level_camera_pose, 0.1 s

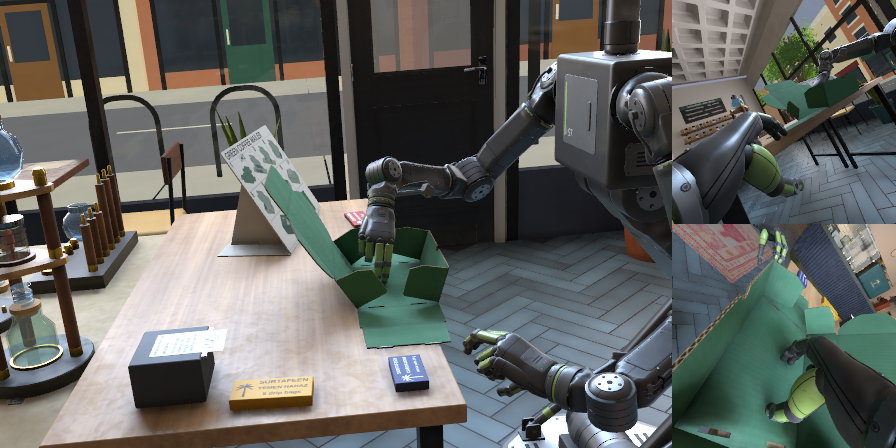R 62 532 1361, -14 99 -1, -9 -2 -100, 69, tips 14 4 124, 23 87 125, 7 88 125, -10 41 64, -21 39 58. L 213 573 987, -47 61 64, 51 78 -37, 70, tips 15 -5 124, 24 -89 125, 6 -90 125, -10 -41 66, -22 -39 60. Base. Camera 1329, -2 29 96, 100 7 0
R515633590486599499491498400069t500500500i500500500m500500500r500500500l500500500 L553643497453561564551578463070t500500500i500500500m500500500r500500500l500500500 B500500500

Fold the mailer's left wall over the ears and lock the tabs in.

R516634590486599499491498400067t502502501i501502500 L550650501450552569537585462070
